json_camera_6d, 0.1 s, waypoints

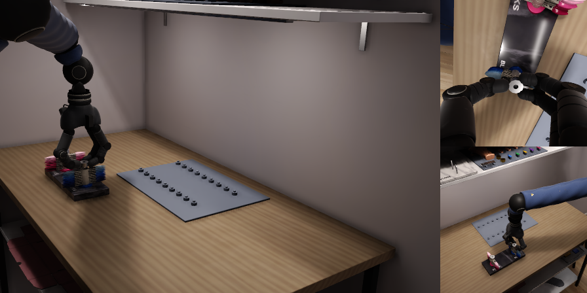R -377 55 1349, -3 96 29, 67 -19 72, 14, tips 0 -18 158, 15 18 159, -15 18 160. Base. Camera 534, 3 -96 -29
{"arm": {"position": [-0.377, 0.055, 1.349], "rotation": [-0.745, -0.215, 0.632, 0.667, -0.193, 0.720], "gripper": 0.014, "thumb": [0.000, -0.018, 0.158], "index": [0.015, 0.018, 0.159], "middle": [-0.015, 0.018, 0.160]}, "base": [0.000, 0.000, 0.000]}

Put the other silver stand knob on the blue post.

{"arm": {"position": [-0.377, 0.056, 1.349], "rotation": [-0.773, -0.207, 0.600, 0.634, -0.201, 0.747], "gripper": 0.019, "thumb": [0.000, -0.021, 0.158], "index": [0.015, 0.021, 0.159], "middle": [-0.015, 0.022, 0.160]}, "base": [0.000, 0.000, 0.001]}
